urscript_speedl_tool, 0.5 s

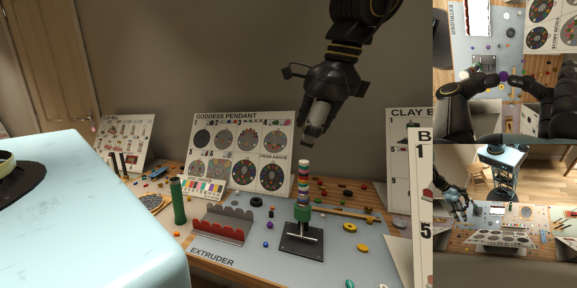R 204 134 465, -23 95 22, 47 -9 88, 12, tips 0 -21 158, 30 111 168, 0 14 160, -30 111 167. Camera 1141, -2 26 97, 100 8 0

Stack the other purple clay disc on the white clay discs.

speedl(in_tool([-0.001, -0.133, -0.026, 0.02, -0.02, 0.00]), a=5)
rq_move(255)
set_thumb([0.000, 0.000, 0.000])
set_index([0.000, 0.000, 0.000])
set_middle([0.000, 0.000, 0.000])
set_ring([0.000, 0.000, 0.000])
